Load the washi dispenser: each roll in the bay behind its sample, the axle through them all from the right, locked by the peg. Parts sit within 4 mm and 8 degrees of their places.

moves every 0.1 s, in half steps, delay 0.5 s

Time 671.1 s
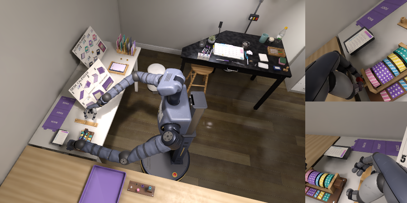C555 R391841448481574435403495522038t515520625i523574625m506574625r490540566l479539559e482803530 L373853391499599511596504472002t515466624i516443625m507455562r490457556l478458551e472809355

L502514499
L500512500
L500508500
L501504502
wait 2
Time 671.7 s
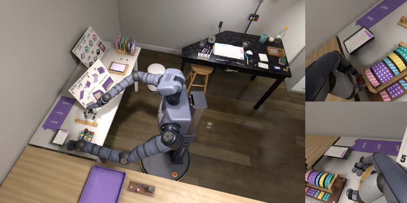C555 R391841448481574435403495522038t515520625i523574625m506574625r490540566l479539559e482803530 L373855391499599511596504472002t515466624i516443625m507455562r490457556l478458551e473809356

hold
Lt501495499i501506498
Lt500499500i500501500
Lt500501500i500498500
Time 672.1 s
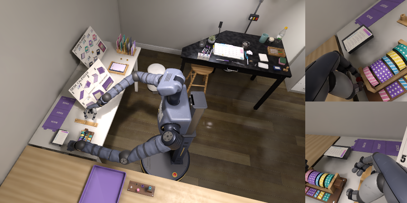C555 R391841448481574435403495522038t515520625i523574625m506574625r490540566l479539559e482803530 L373857391499599511596503472002t515466624i516443625m507455562r490457556l478458551e473809356

Lt500502500i500497500
Lt500504500i499496500
Lt500506500i499493500m500500502r500501502l500501501
Lt500504500m500501507r500504504l501502505
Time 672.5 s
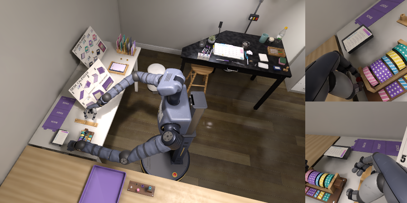C555 R391841448481574435403495522038t515520625i523574625m506574625r490540566l479539559e482803530 L373857392499599511596504472002t515466624i516443626m507455562r490457556l478458551e473810356

L500500500t500501500m500501505r500501505l500501503
Lm500502505r500501503l501501505
Lm500500505r500499504l501501504
L502488496
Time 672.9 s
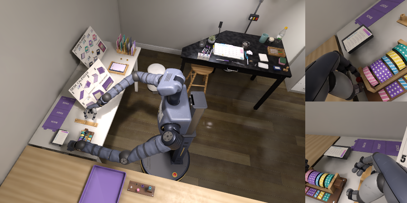C555 R391841448481574435403495522038t515520625i523574625m506574625r490540566l479539559e482803530 L373857391499599510596504472007t515469624i516440626m507455562r490457556l478458551e473810356

L502470489m500499504r500500503l500501502
L509450477r500500502
L522436464l500500501
L533432455r500501501e518496436
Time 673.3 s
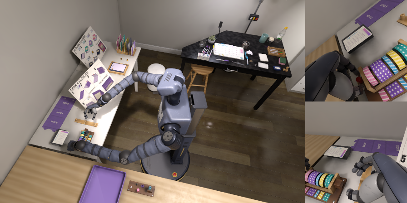C555 R391841448481574435403495522038t515520625i523574625m506574625r490540566l479539559e482803530 L373857391499599510596504472012t515472624i515434626m507458569r490459561l478460556e473810356

L540436451r500501501
L542446454
L539458461
L528474473
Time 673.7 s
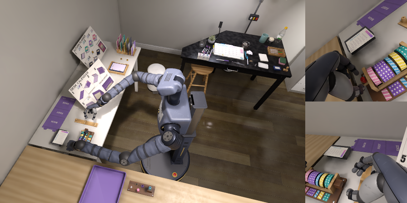C555 R391841448481574435403495522038t515520625i523574625m506574625r490540566l479539559e482803530 L374849388499599510596504472012t515472624i515434626m507457574r490459565l478461559e474809350

L511488488
hold
hold
L500500500
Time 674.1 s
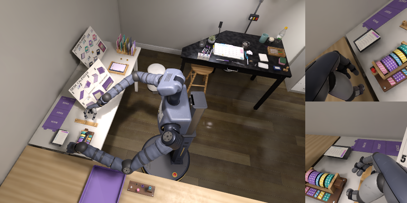C555 R391841447481574435403495522038t515520625i523574625m506574625r490540566l479539559e482803530 L383836378499599510596504472012t515472624i515434626m507457574r490460566l478461559e479809337

hold
hold
hold
hold
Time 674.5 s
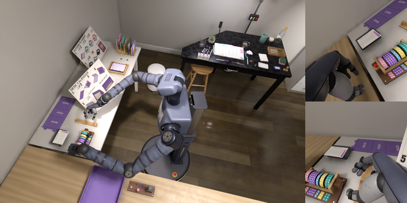C555 R391841448481574435403495522038t515520625i523574625m506574625r490540566l479539559e482803530 L385834376499599511596504472012t515472624i515434626m507457574r490460566l478461559e480809336

hold
hold
hold
hold
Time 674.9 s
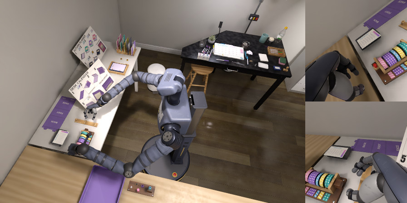C555 R391841448481574435403495522038t515520625i523574625m506574625r490540566l479539559e482803530 L385834376499599511596504472012t515472624i515434626m507457574r490460566l478461559e480809336

hold
hold
hold
hold
